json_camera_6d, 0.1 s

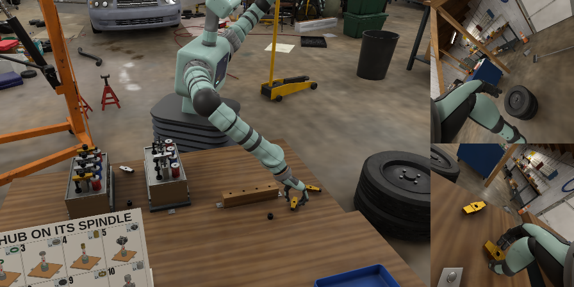R 286 206 1195, 0 85 53, 94 18 -30, 30, tips 13 18 104, 20 61 105, 5 61 105. L 454 -638 1566, 1 85 53, -95 -16 27, 81, tips 13 10 103, 18 -89 104, 3 -90 105. Base. Camera 834, -1 -85 -53
{"right": {"position": [0.286, 0.206, 1.195], "rotation": [0.346, -0.497, 0.796, 0.938, 0.181, -0.295], "gripper": 0.030, "thumb": [0.013, 0.018, 0.104], "index": [0.020, 0.061, 0.105], "middle": [0.005, 0.061, 0.105]}, "left": {"position": [0.454, -0.638, 1.566], "rotation": [-0.309, 0.510, -0.803, -0.951, -0.158, 0.266], "gripper": 0.081, "thumb": [0.013, 0.010, 0.103], "index": [0.018, -0.089, 0.104], "middle": [0.003, -0.090, 0.105]}, "base": [0.000, 0.000, 0.000]}

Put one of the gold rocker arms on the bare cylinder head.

{"right": {"position": [0.286, 0.208, 1.195], "rotation": [0.347, -0.497, 0.796, 0.938, 0.180, -0.296], "gripper": 0.021, "thumb": [0.013, 0.023, 0.104], "index": [0.020, 0.057, 0.105], "middle": [0.005, 0.056, 0.105]}, "left": {"position": [0.454, -0.638, 1.567], "rotation": [-0.309, 0.509, -0.804, -0.951, -0.158, 0.266], "gripper": 0.081, "thumb": [0.013, 0.010, 0.103], "index": [0.018, -0.089, 0.104], "middle": [0.003, -0.090, 0.105]}, "base": [0.000, 0.000, 0.001]}
